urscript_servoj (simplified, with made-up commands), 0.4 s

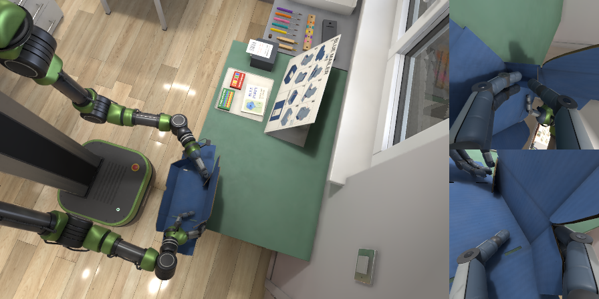R joints 3 24 67 53 -105 -7, 653 -62 788, 48 74 -47, 87 -34 35, 48, tips 0 -33 146, 12 33 147, -12 32 146. L joints 9 1 88 103 -53 81, 625 121 809, 63 -60 -50, 36 -35 87, 10, tips 0 14 146, 12 -13 146, -12 -13 147. Torso joints 534. Base. Camera 738 -102 1995, -5 28 -96, 95 29 3
right: servoj([0.0568, 0.4213, 1.1657, 0.9241, -1.8240, -0.1251])
right: rq_move(158)
right: set_thumb([0.000, -0.033, 0.146])
right: set_index([0.012, 0.033, 0.147])
right: set_middle([-0.012, 0.032, 0.146])
left: servoj([0.1515, 0.0156, 1.5393, 1.8031, -0.9300, 1.4146])
left: rq_move(235)
left: set_thumb([0.000, 0.014, 0.146])
left: set_index([0.012, -0.013, 0.146])
left: set_middle([-0.012, -0.013, 0.147])
set_torso([0.534])
set_base([0.000, 0.000, 0.0000])

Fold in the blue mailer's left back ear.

right: servoj([0.0461, 0.4098, 1.1490, 0.8888, -1.7891, -0.1428])
right: rq_move(109)
right: set_thumb([0.000, -0.057, 0.147])
right: set_index([0.012, 0.031, 0.146])
right: set_middle([-0.012, 0.032, 0.147])
left: servoj([0.2507, 0.0172, 1.5547, 1.7652, -1.0246, 1.4498])
left: rq_move(232)
left: set_thumb([0.000, 0.015, 0.146])
left: set_index([0.012, -0.013, 0.147])
left: set_middle([-0.012, -0.014, 0.147])
set_torso([0.532])
set_base([0.000, 0.000, -0.0003])
